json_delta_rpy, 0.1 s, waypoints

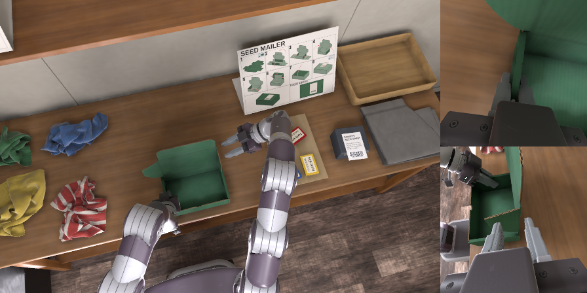R 531 -226 211, 1 78 -63, 100 1 3, 35. L 462 35 48, 61 1 -79, 0 -100 -1, 13. Base. Camera 95 -93 1390, 36 -9 -93, -24 -97 0

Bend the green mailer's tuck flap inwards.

{"right": {"position": {"x": 0.0, "y": 0.0, "z": 10.0}, "rotation": {"roll": 0.1, "pitch": 0.2, "yaw": 0.0}}, "left": {"position": {"x": 0.2, "y": -0.3, "z": -0.6}, "rotation": {"roll": 0.1, "pitch": 0.0, "yaw": 0.0}, "grip": 0.09}, "base": {"forward": -0.1, "left": -0.2, "turn_left": 0.0}}
